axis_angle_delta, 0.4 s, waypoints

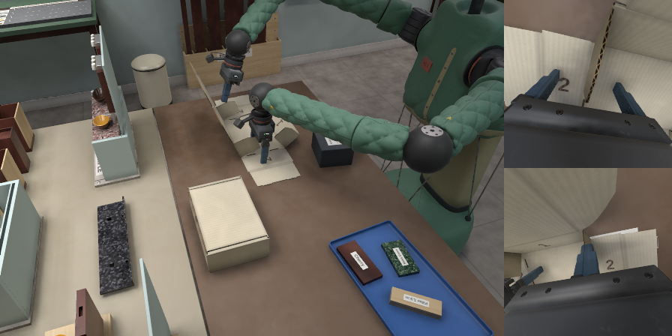R 927 -150 94, 33 13 -94, 5 -99 -12, 0. L 869 93 15, 9 0 -100, 2 -100 0, 100. Base. Camera 1163 1108 845, -19 -73 -65, -96 28 -2

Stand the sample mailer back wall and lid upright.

right position: -2.7 -0.1 -1.4; rotation: 0.03 -1.00 0.00 2.5
left position: 0.0 0.0 -1.2; rotation: -0.35 0.21 0.91 0.8; gripper: 10.0
base: 0.0 0.0 -0.1
